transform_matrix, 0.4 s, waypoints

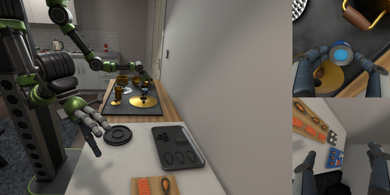R 554 -604 285, 67 -58 -46, 28 -38 88, 126, tips 0 -75 146, 12 74 147, -12 74 147. L 671 366 44, 0 0 -100, 87 50 0, 64, tips 0 41 145, 12 -40 147, -12 -40 147. Camera 664 -884 547, 2 91 -42, 100 0 4
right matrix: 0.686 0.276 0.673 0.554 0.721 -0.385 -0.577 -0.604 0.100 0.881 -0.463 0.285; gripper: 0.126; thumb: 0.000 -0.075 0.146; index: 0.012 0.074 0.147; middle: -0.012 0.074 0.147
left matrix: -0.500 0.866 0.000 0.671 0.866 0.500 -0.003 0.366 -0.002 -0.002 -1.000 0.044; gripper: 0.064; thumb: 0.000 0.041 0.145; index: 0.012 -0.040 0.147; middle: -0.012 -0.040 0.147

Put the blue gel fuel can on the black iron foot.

right matrix: 0.686 0.276 0.673 0.554 0.721 -0.385 -0.577 -0.604 0.099 0.881 -0.463 0.285
left matrix: -0.500 0.866 0.000 0.671 0.866 0.500 -0.003 0.366 -0.002 -0.001 -1.000 0.044; gripper: 0.036; thumb: 0.000 0.028 0.144; index: 0.012 -0.030 0.146; middle: -0.012 -0.030 0.146
